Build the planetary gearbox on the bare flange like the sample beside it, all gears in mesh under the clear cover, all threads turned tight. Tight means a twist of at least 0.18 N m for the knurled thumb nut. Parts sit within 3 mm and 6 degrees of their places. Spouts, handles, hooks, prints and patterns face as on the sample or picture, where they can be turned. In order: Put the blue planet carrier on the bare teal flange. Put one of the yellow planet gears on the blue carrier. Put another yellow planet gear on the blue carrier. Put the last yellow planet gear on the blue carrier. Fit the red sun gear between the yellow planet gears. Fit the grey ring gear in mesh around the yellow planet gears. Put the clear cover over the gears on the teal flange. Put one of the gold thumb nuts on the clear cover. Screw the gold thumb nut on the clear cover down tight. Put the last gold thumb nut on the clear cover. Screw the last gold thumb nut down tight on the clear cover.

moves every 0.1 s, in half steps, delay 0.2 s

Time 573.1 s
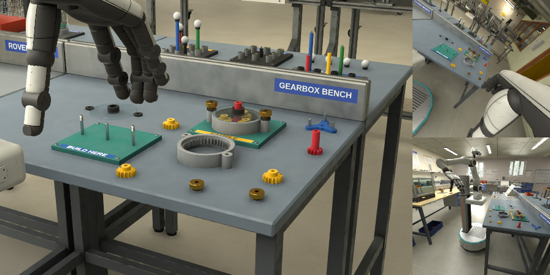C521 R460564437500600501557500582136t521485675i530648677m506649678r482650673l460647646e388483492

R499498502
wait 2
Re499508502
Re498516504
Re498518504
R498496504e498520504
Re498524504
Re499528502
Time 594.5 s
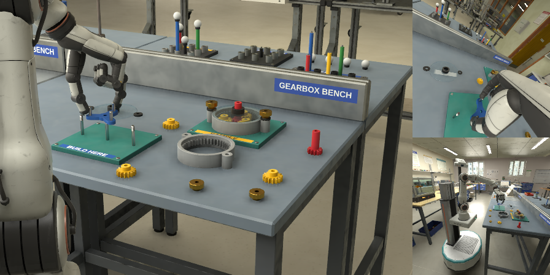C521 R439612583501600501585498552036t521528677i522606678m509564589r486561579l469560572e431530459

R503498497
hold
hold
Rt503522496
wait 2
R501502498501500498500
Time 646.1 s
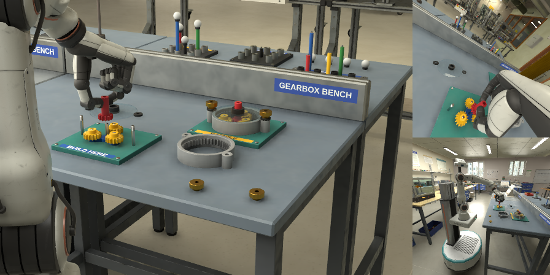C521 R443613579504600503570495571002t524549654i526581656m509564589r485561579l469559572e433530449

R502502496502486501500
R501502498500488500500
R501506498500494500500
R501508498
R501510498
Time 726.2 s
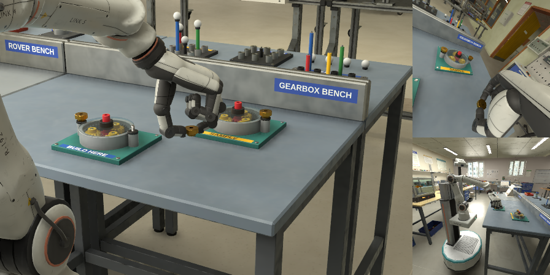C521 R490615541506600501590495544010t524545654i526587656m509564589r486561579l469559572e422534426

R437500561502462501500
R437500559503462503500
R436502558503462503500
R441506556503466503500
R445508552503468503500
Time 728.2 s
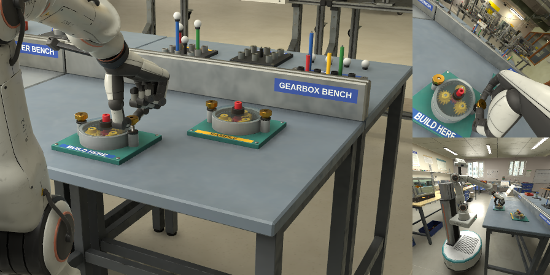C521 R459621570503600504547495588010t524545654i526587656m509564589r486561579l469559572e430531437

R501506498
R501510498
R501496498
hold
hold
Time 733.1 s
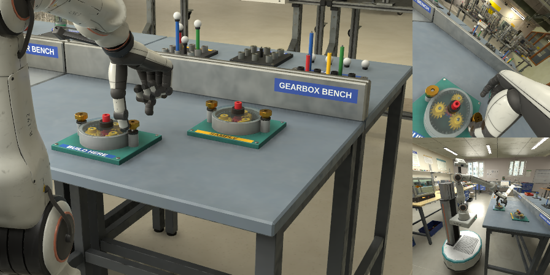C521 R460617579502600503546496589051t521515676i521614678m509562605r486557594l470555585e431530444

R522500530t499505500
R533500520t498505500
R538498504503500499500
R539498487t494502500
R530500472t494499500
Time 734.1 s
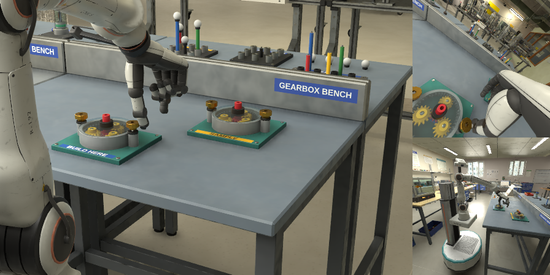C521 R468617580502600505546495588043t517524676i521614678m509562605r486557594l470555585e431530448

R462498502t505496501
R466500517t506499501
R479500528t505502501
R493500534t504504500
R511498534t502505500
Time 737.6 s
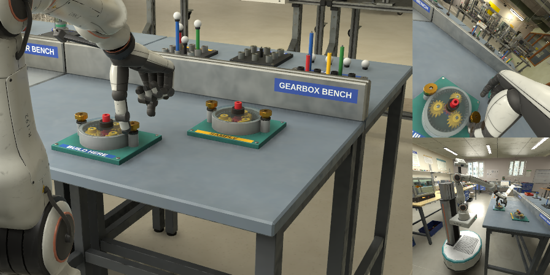C521 R461618577503600505546495588053t522514677i521614678m509562605r486557594l470555585e431530443

R491500511t500504500
R485498524t500505500
R490498531t500506500
R501498531t499506499
R513500528t498506499
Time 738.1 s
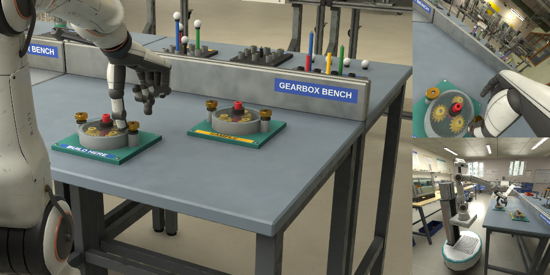C521 R459618580503600504546495588051t523516677i521614678m509562605r486557594l470555585e431530445

R526500521
R533500509t497503500
R535498496t496501500
R532498484t495498500
R526498472
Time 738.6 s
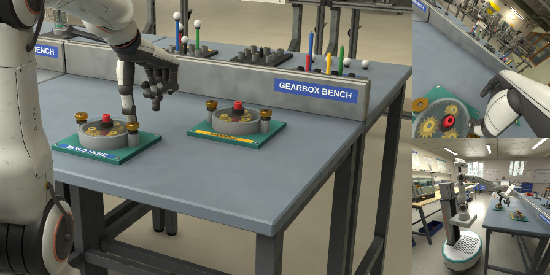C521 R464618587502600504547495588043t524523676i521614678m509562605r486557594l470555585e432530453

R514500465t497495500
R500502462t498493500
R485500465t500492501
R475500473t502491501
R469500486t504493501
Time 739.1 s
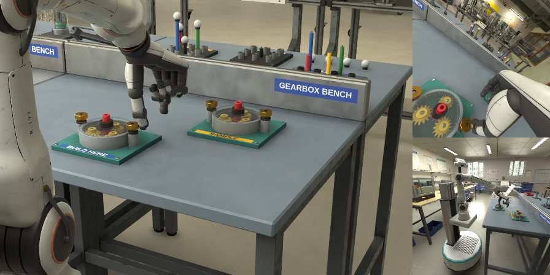C521 R468618580502600505546495588044t517523676i521614678m509562605r486557594l470555585e431530448

R466500498t506496500
R469500510t507500500
R475500521t506503500
R488500530t504505500
R500500533t502506500
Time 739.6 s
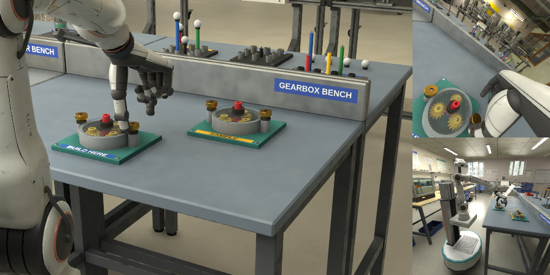C521 R460618579503600505546495588054t521512677i521614678m509562605r486557594l470555585e431530444

R513498528t500505500
R524498520t498505500
R532498508t497504500
R535498496t496502500
R532500484t494500500
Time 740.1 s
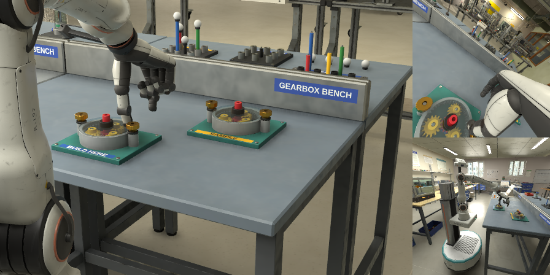C521 R462618586502600504547495588047t526519677i521614678m509562605r486557594l470555585e432530452

R526500472t494498500
R514500465t495495500
R501500461t497493500
R485500465t499491500
R475500473t501491500
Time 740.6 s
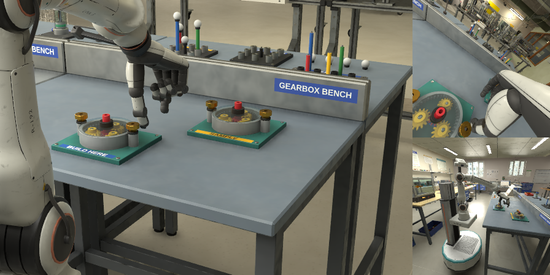C521 R469618582502600505547495588042t519525676i521614678m509562605r486557594l470555585e432530450

R467500485t504493501
R465500495
R478500499t506500501
Rt505503500
Rt504504500
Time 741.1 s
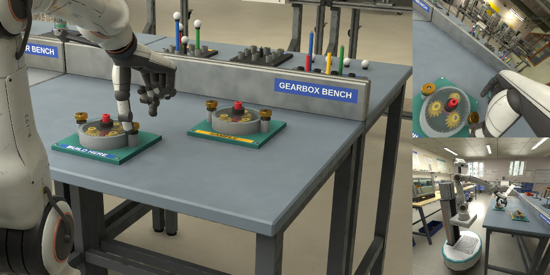C521 R462618577503600505546495588054t519513677i521614678m509562605r486557594l470555585e430530443

Rt502505500
R500498500t501505500
R494500508
R485500517t500506499
R487500523
R495500524t499506499
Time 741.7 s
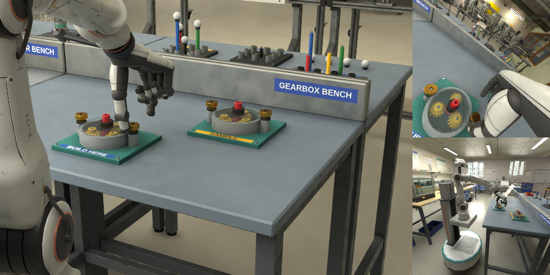C521 R461618578503600504546495588052t523515677i521614678m509562605r486557594l470555585e431530444

R506498525t498506500
R513498524
R520498518t497504500
R524500511t496501500
R528498502
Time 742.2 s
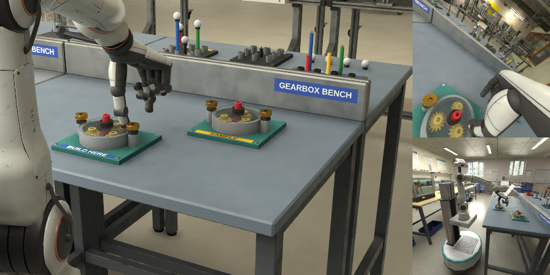C521 R460618585503600504547495588046t524521676i521614678m509562605r486557594l470555585e432530450

R527500495t495498500
R518500495t495497500
R506500496t496495500
Rt497494500
Rt498493500
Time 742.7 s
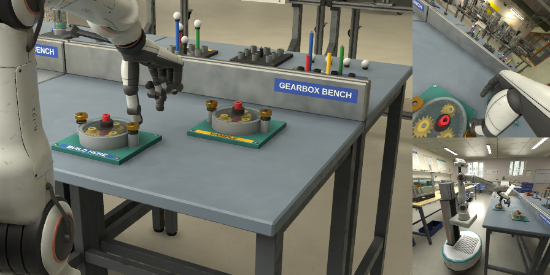C521 R466618586502600504547495588043t522524676i521614678m509562605r486557594l470555585e432530453

R501500494t498493500
R504500491t498492500
R508500488t498491500
R509500486t498490500
R508502484t498489500
R506502483t497488500
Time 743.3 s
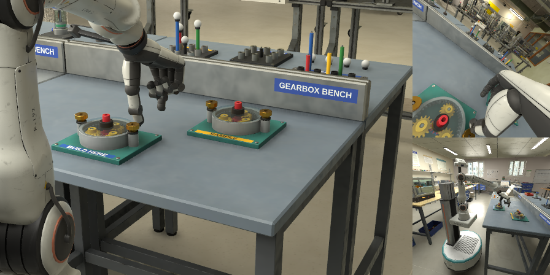C521 R467618586502600505547495588044t522523676i521614678m509562605r486557594l470555585e432530452

R504502482
R501498498500500500500t496485500
R497500501t495483500
Rt495484500
Rt497485500
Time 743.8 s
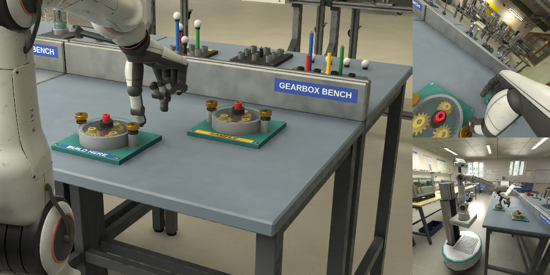C521 R468617585502600505547494588043t524523676i521614678m509562605r486557594l470555585e432530451

Rt497484500
Rt497484500
Rt498487500i500499500
R498498495497498501500t500500495i500493490
R500490500t500508486i501488480
R499484497500492500500t500508483i502489481
R493486490500482500500t499504492i502492489
R490492482500478500500t501503491i501497497
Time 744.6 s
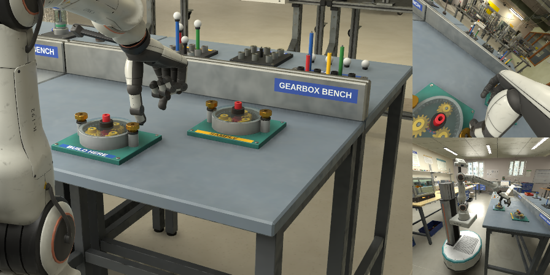C521 R468617585502600505547495588039t522523671i522605667m509562605r486557594l470555585e432530452

R490498480500478500500t502508494i501497500
R489500477499478502500t502511493i500498499m500500499r500500499l500500499
R488500479499476502500t500501500i500499500m499500500r499500500l500501500
R488500479500476500500t500500499
R489502477500478500500t500499500m500500501r500500501
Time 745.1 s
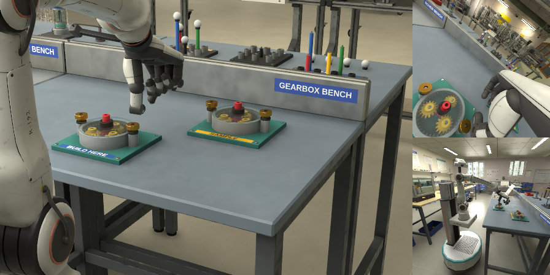C521 R465615581502600505529495596022t524536655i524597657m509562605r486557594l470555585e431530448

R489500477499478502500l501500500
R489500477497478501500t500501500
R489500477497476501500
R488500479499478502500
R488500479499478502500
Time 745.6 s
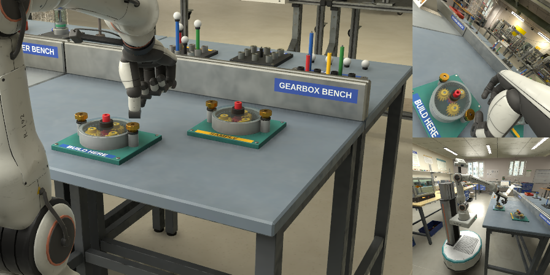C521 R462615576501600505507495600022t524536655i524597657m509562606r486557594l470556585e429530444

R489502477499478502500
R492506483499484502500
R499514493
R501520498
R501520498
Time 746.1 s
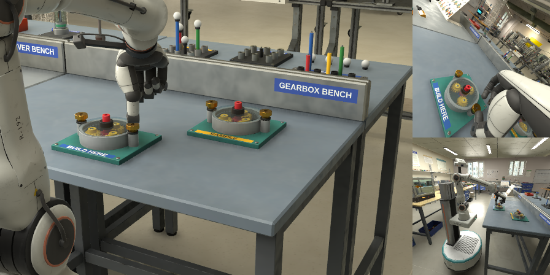C521 R458617570499600504487495599021t524537655i524597657m509562606r486557594l470556585e428530443

R500518500
R500518500
R501520498
R501518498
R501512498
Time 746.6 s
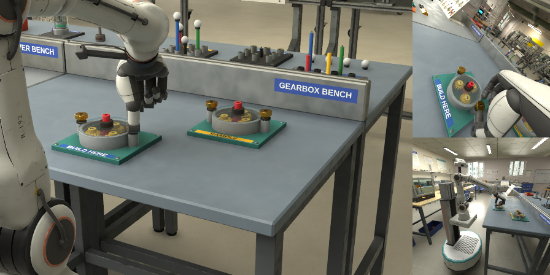C521 R458622570499600504487496599021t524537655i524597657m509562606r486557594l470556585e429530444

R501504498
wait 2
Rt500501500i500499500
Rt500505500i500495500
hold
Ri501495500
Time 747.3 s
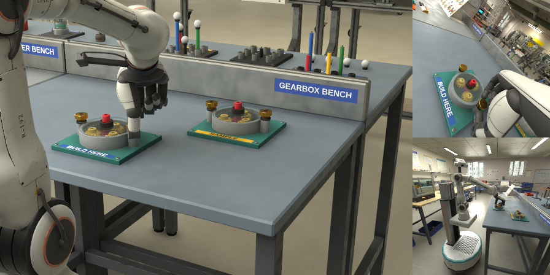C521 R458625570499600504487496599021t524537655i524597657m509562606r486557594l470556585e429530445

Ri501495500
Rt501501500i501495500
Rt501502500i500500499
Rt500503500
Rt500504500
Rt500504500
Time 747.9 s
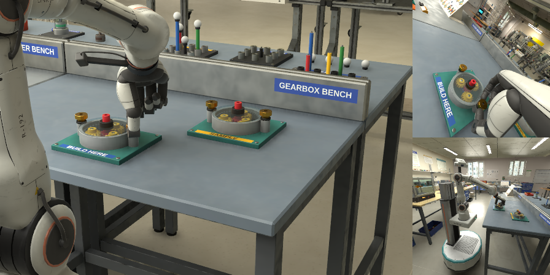C521 R458625570499600504487496599012t524544655i525592656m509562606r486557594l470556585e429530445

hold
Rt500503498i500495498m500500499r500500499l500500499
Rt501511494i502487494m500500496r500500496l500500496
Rt502519491i504480491m500499495
Rt502519491i504480491m500500495r500500496l501501496
Rt502519491m500500495r500500496l501501496
Ri503481491m500500495r500500496
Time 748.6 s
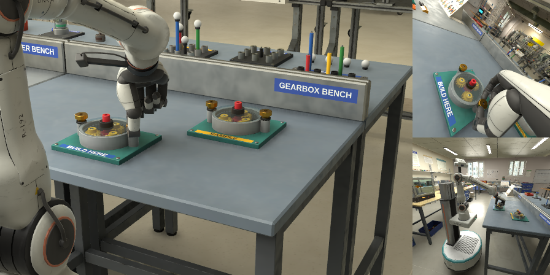C521 R458625570499600504487496599006t524547654i526589655m509561601r486557590l470556581e429530445

Rm500500496r500501496l500501497
Rm500500496r500501496l500501497
Rm500500496r499501496l500501497
Rm500500496r499501496l500501497
hold
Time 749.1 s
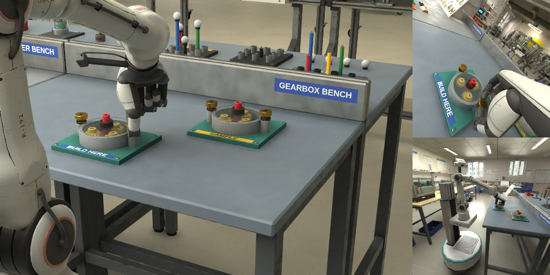C521 R458625570499600504487496599006t525548654i526589656m509562594r486558584l470558576e429530445

R499496497t503519491m500502498r500502498l500501498
hold
hold
R500496500501512498500i503480490m500501499r499502499
R501494503501526498500
R502494501503532499500
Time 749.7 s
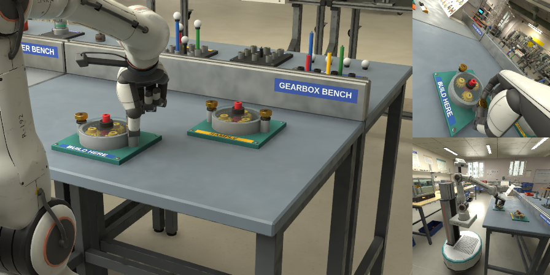C521 R458625570499600504487496599007t525548654i526589656m509563590r486560580l469559573e429530445

R502494501503534499500
R502494501501532498500
R502494501501532498500
R502494501501532498500
R503494499500532500500
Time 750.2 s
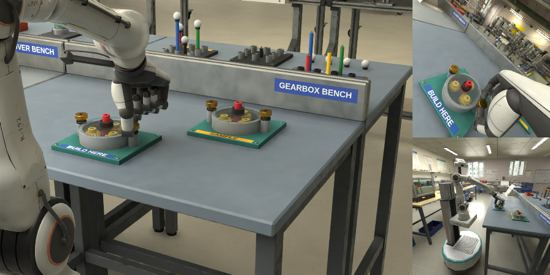C521 R458625570501600504515496599008t524547654i526588656m509564589r485561580l469559572e428531440

R503494499500532500500
R503494499501532498500
R503494499501532498500
R503494499500532500500
R503494499500534500500
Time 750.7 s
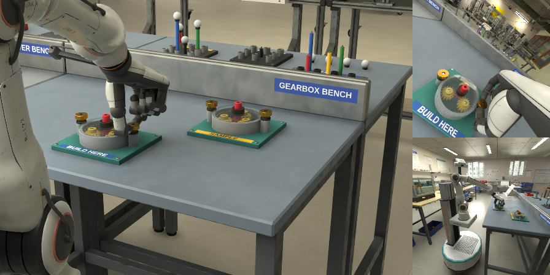C521 R458625570502600504544495590008t524547654i526588656m509564589r485561580l469559572e430531438

R503494497500534500500
R503494497500534500500
R503494497500532500500t506521490r500500499
R505494498500532500500
R506494496500534500500
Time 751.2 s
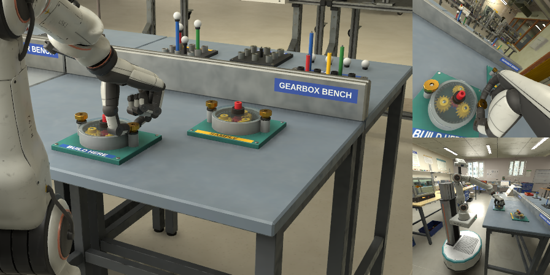C521 R458625570504600504571495570008t522547654i527588656m509564589r485561580l469559572e432530443

R504496495500534500500
R504496495500534500500
R504496495499536502500
R504496495499534502500
R503498493497526501500
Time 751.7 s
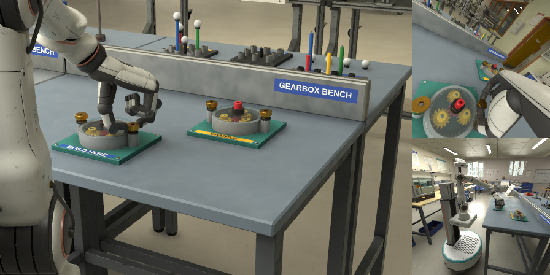C521 R458624570506600503587494549008t522546654i527588656m509564589r485561579l469559572e432530449

R504498491497518501500
R505496489499512502500
R505498489500512500500
R503498488500514500500
R503498488500514500500
